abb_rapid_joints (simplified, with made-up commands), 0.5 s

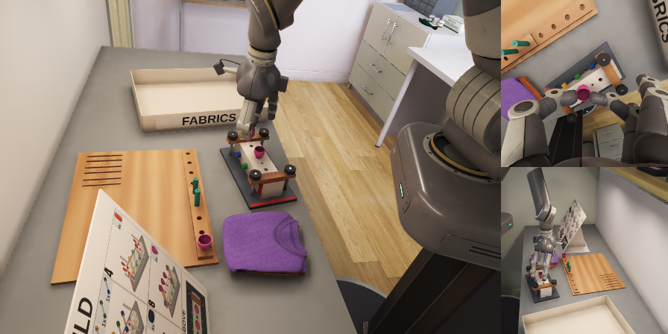R joints -25 31 -48 125 24 45 34, 471 -129 137, 0 -1 -100, -6 -100 1, 18, tips 0 -23 158, 30 98 175, 0 18 160, -30 97 175. Torso joints 772. Camera 367 574 588, 10 -77 -62, -96 -23 14
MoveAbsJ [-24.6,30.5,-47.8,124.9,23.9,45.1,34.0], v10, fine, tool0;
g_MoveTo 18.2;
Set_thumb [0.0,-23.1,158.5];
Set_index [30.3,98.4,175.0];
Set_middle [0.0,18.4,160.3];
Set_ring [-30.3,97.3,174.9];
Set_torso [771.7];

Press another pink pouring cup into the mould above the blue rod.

MoveAbsJ [-14.1,34.8,-42.6,123.4,28.9,41.7,24.9], v150, fine, tool0;
g_MoveTo 3.5;
Set_thumb [0.0,-12.8,152.9];
Set_index [30.3,95.4,176.4];
Set_middle [0.0,2.9,151.9];
Set_ring [-30.3,95.3,175.9];
